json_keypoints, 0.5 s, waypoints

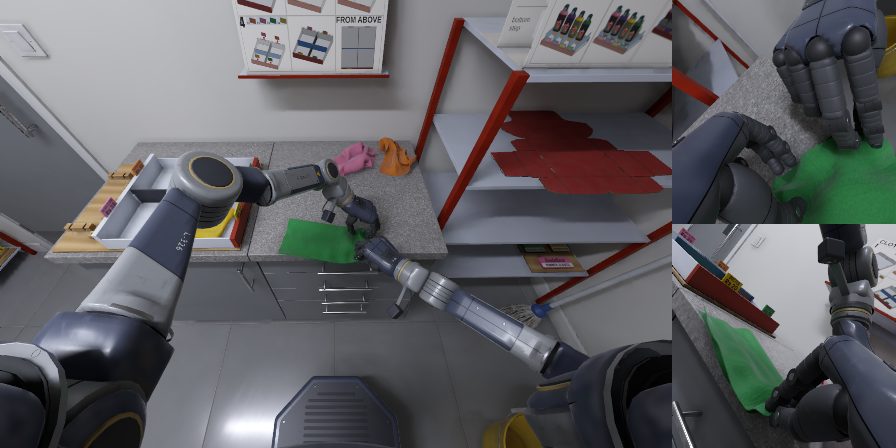R 473 -64 19, 46 45 -76, 51 56 65, 0, tips 12 37 126, 22 44 123, 6 48 124, -10 43 56, -22 41 51. L 556 -78 16, 0 0 -100, 12 99 0, 29, tips 15 -25 124, 24 -69 126, 6 -69 125, -10 -40 66, -21 -39 59. Base. Head 0 52. Camera 109 -1 635, 61 0 -79, 0 -100 0
{"right": {"points": [417.1, -118.8, 110.1, 467.4, -69.9, 12.2, 477.7, -58.6, 25.2], "thumb": [12.2, 37.3, 125.6], "index": [22.4, 44.0, 123.4], "middle": [5.6, 47.7, 123.7], "ring": [-9.8, 42.7, 56.0], "little": [-21.7, 41.5, 51.0]}, "left": {"points": [556.2, -78.0, 135.8, 559.3, -54.0, 15.7, 553.3, -102.7, 15.9], "thumb": [15.0, -24.5, 124.2], "index": [23.5, -68.5, 125.5], "middle": [6.4, -68.7, 125.3], "ring": [-9.9, -39.8, 66.0], "little": [-20.8, -39.3, 59.3]}, "base": [0.0, 0.0, 0.000], "head": [0.000, 0.908]}

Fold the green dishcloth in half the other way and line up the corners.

{"right": {"points": [417.5, -118.9, 109.8, 467.8, -70.0, 11.9, 478.1, -58.7, 24.9], "thumb": [19.9, 80.4, 103.0], "index": [17.6, 30.2, 115.8], "middle": [4.4, 31.6, 114.0], "ring": [-9.9, 43.0, 55.9], "little": [-21.2, 41.1, 51.3]}, "left": {"points": [555.4, -78.2, 132.5, 556.6, -68.7, 12.5, 554.1, -88.6, 12.5], "thumb": [16.9, -44.8, 118.9], "index": [22.5, -57.9, 123.1], "middle": [6.3, -58.6, 122.0], "ring": [-9.9, -39.8, 63.0], "little": [-20.8, -39.3, 57.3]}, "base": [-0.2, 0.0, 0.000]}
